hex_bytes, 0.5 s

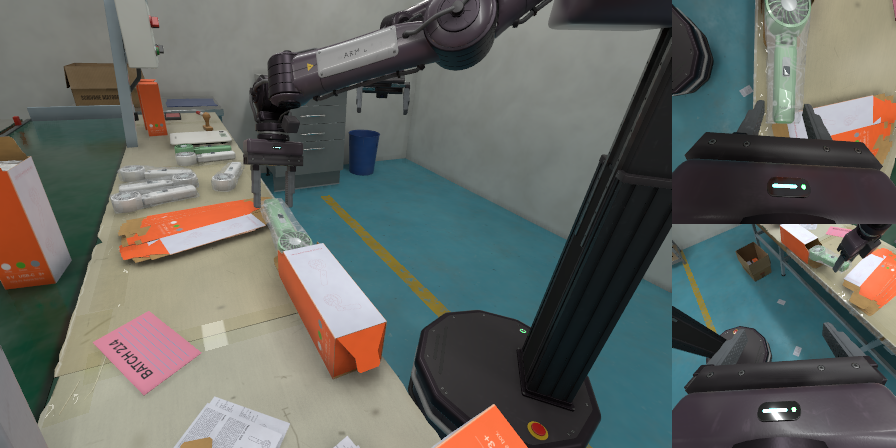R 128 147 932, -6 61 -79, -100 1 8, 110. L -116 291 632, 1 94 -34, -91 -14 -40, 55. Camera 365, 2 47 88, 100 -4 0

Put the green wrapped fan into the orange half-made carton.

800800800800800800000A937C19E980696D83A978
